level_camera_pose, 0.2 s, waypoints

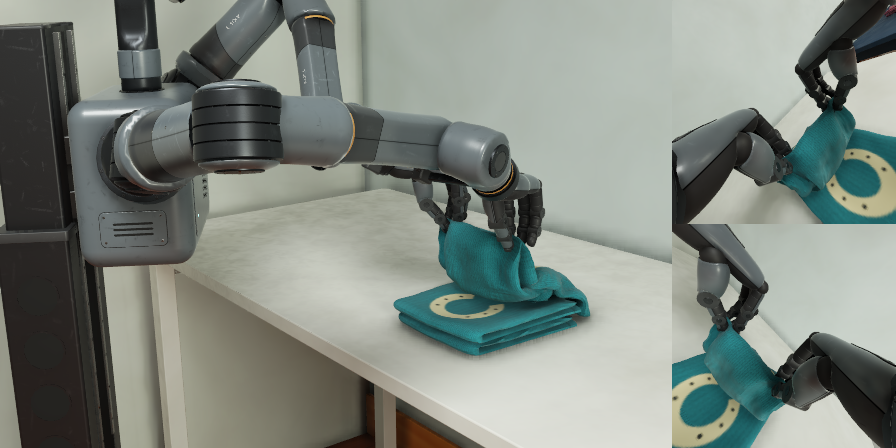R 249 354 1265, 18 95 26, 53 -32 79, 1, tips 19 35 124, 24 54 126, 6 52 126, -13 48 121. L 172 353 1364, 31 95 5, -93 32 -19, 0, tips 13 -37 123, 24 -53 126, 6 -55 127, -13 -48 121. Base. Camera 507, -1 25 97, 100 3 0
R562588566518595526553468579001t500500500i500500500m500500500r500500500 L543588591531595505407532481000t500500500i500500500m500500500r500500500 B500500500

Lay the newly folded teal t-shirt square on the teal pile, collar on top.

R556597561517596524554470579000t504539479i498473487m500485492r500501500 L537597586530595505406530482000t509462480i498526486m500518490
